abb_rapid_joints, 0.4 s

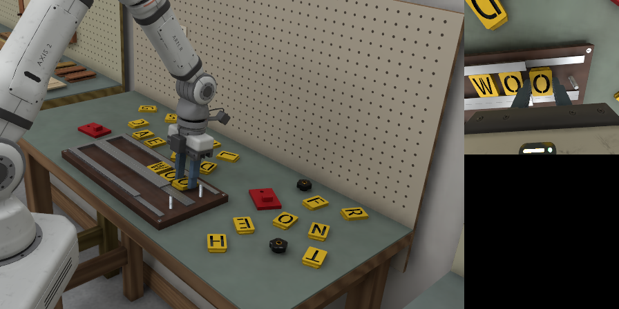R joints 42 29 117 0 39 0, 388 -294 40, -7 7 -99, -67 -74 0, 37. Torso joints 499. Base. Camera -721 -470 651, 90 6 -43, 9 -99 6
MoveAbsJ [41.9,29.2,117.4,0.3,39.2,0.1], vmax, fine, tool0;
g_MoveTo 36.7;
Set_torso [499.1];
Set_base [0.0,0.0,0.0];

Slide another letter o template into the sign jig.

MoveAbsJ [41.8,28.4,119.5,0.0,34.4,0.2], vmax, fine, tool0;
g_MoveTo 28.9;
Set_base [0.3,0.0,0.0];
